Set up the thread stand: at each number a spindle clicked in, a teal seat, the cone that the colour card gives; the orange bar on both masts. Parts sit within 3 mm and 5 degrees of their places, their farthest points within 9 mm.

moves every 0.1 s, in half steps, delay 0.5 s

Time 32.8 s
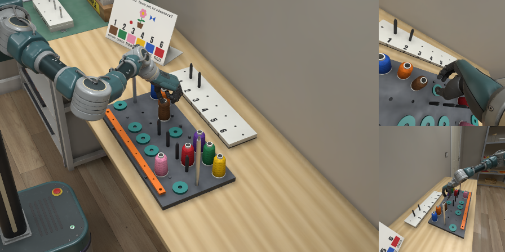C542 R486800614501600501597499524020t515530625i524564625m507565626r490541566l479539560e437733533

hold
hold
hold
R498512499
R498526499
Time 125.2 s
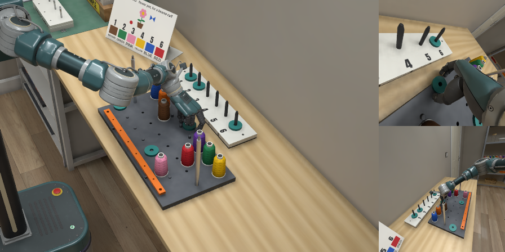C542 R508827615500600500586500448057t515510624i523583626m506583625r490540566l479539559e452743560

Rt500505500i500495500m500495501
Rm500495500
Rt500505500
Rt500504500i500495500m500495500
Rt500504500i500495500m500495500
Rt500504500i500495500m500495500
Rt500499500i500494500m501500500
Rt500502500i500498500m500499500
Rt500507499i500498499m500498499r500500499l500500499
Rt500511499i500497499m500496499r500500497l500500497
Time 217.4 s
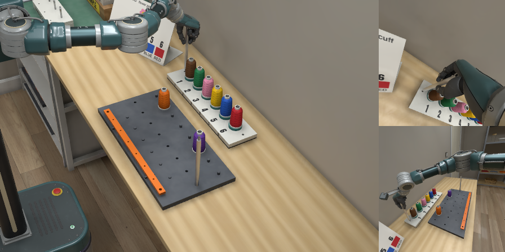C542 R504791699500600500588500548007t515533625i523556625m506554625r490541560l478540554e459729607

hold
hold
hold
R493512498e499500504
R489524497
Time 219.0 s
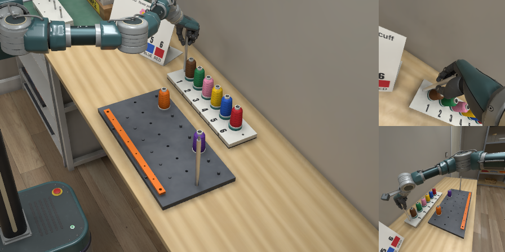C542 R503793698500600500588500548007t515533625i523555625m506554625r490541560l478540554e459729606

R494514500
R493522498
R493528498
R493528498
R494522500
R494512502
R494506502
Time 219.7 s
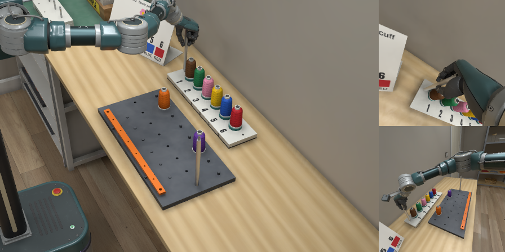C542 R503794698500600500588500548006t515533625i523555625m506554625r490541560l478540554e458730607

R496498499t502506499
R496490499
R496484499
R496484501
R496488501
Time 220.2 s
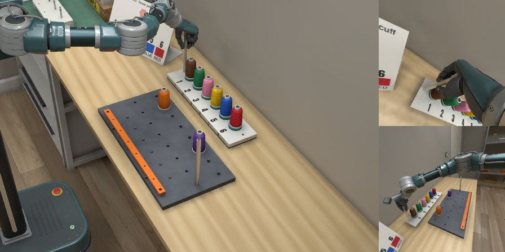C542 R502797698501600500588500548007t514533625i523555625m506554625r490541560l478540554e458732607

hold
hold
hold
Rt500503499i500498499m500499499
R496494501t500501500i500499500m500501500
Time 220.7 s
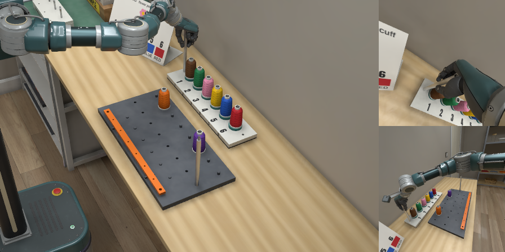C542 R502795698500600500588500548007t516533625i524556626m506554625r490541560l478540554e458731606

Rt500499500i500501500
R496492501t500498500i500502500m500502500
R496476499t500498500i500503500m500502500
R498454499t500497500i500503500m500503500
R498428501t500494500i500507500m500509500r500500502l500500502e502462501
R499408496t500497500l500499504e505450494
R498410473r500500503
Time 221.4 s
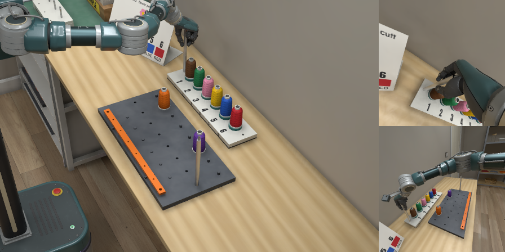C542 R502794698500600500588500548009t515532625i524557626m506555625r490541560l478540554e459731606

R501428446l501499503
R505448419r500500502
R506472400498502501500r500500502
R504484393l500500501e496492401
R504488393e489492401
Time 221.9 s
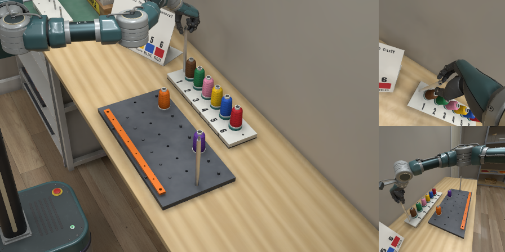C542 R502777697500600500588500548022t515527625i524565626m506564625r490541562l478540557e459722605

R504492394501502502500r500499501e484498405
R506492394e479504406
R506494392500502500500e473506410
R504496393e468506412
R504496393498502501500e462506415
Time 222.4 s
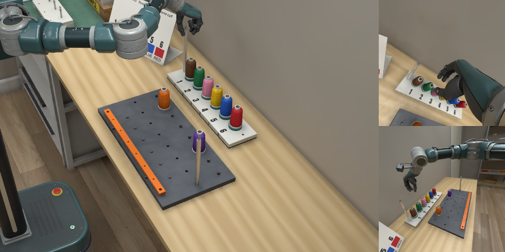C542 R504767672501600500588500547023t515528625i524566626m506565625r490541565l479539559e460717583

R506498392e457502417
R506498394500502500500
R506498394500502500500
R506498392500502500500
R504500393500502500500
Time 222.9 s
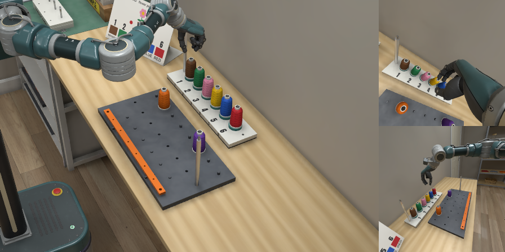C542 R506765643500600500589500546023t515528625i524566626m506565625r490540566l479539560e453717556

R504500394
R506500394500502500500
R508500393500504500500
R506500392
R506500392
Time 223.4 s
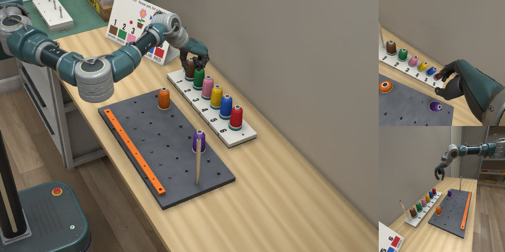C542 R508765613500600500590500544023t515528625i524566626m506565625r490540566l479539560e440719536

R506502394500502500500
R506504394
R506504394498502501500
R506506394
R504510401500502500500
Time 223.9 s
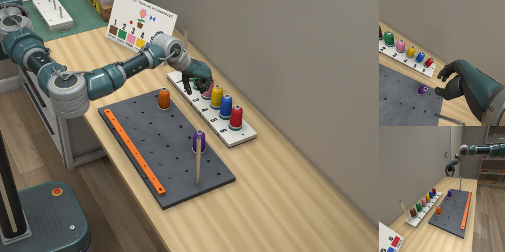C542 R510766583500600500591500542023t515528625i524566626m506565625r490540566l479539560e425721522

R503514424
R502516449
R499510475
hold
hold
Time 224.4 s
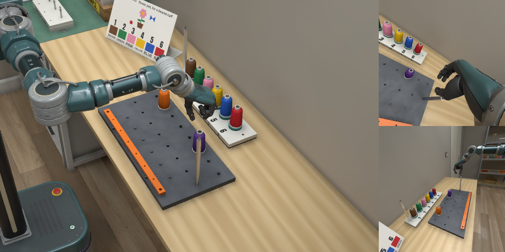C542 R513767554500600500591500541023t515528625i524566626m506565625r490540566l479539560e415722515

hold
hold
R495518497
R494540495
R494564495
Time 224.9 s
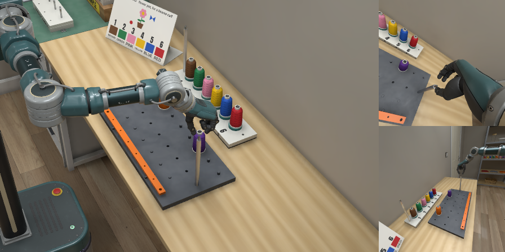C542 R513770544500600500591500541023t515528625i524566626m506565625r490540566l479539560e412722514

R496578499
R496580501
R496574501
R494556502
R496534501
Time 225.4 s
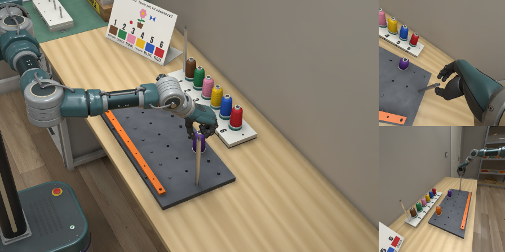C542 R513776544500600500591500541023t515528625i524566626m506565625r490540566l479539560e412722514

R496514501
hold
hold
hold
hold
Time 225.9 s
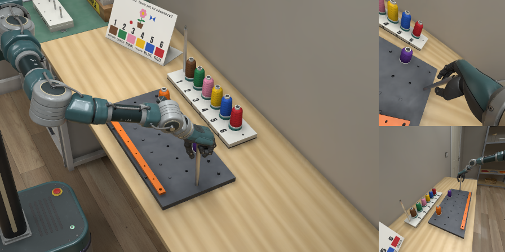C542 R513795543500600500591500541023t515528625i524566626m506565625r490540566l479539560e414723515

Rt500507500i500494500m500495500
hold
Rt500507500i500493500m500495500
Rt500507500i500493500m500495500
Rt500506500i500493500m501495500
Rt500502499i500496499m501495500
Rt500507497i499497498m500498498
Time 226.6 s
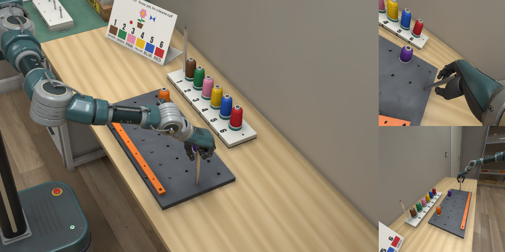C542 R513796543500600500591500541017t515531625i524563626m506563625r490540566l479539560e415723515

Rt500509497r500500497l500500498
R497490503t501508497l501500497
R497476503t501506498m500498499r500500497
R503460510i499496499r500501498l501501498
R511444522
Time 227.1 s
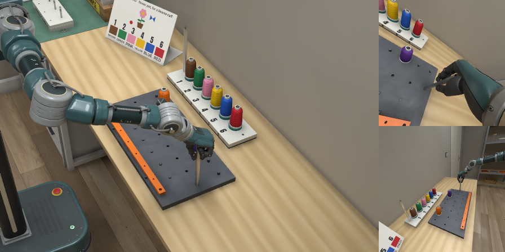C542 R513796543500600500591500541007t515535626i525556626m507557626r490540566l479539560e415723515

R526442545
R540456565t501506499m500497499r499501499l500500499
R551472581t501507498r499501498
R555480586l500500499
R555484586t501507498
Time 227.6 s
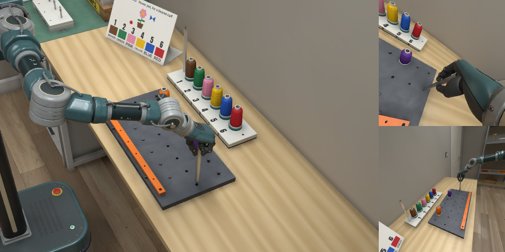C542 R514791544500600500591500541006t515536624i524557626m506559625r490541562l479540556e414723515

R554490584
R554492584499500498500e567504564
R552494585e564502569
R552496585e561500574
R552500583
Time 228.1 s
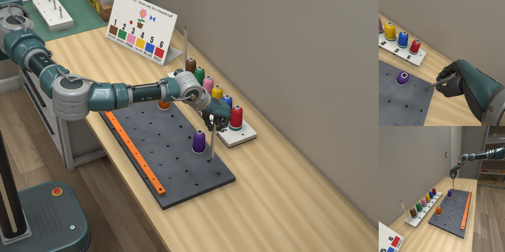C542 R527782563499600500591500541006t515537625i524557626m506559625r490542560l479540555e426724523

R549498575
R541500567
R533504557
R527506548
R522510537
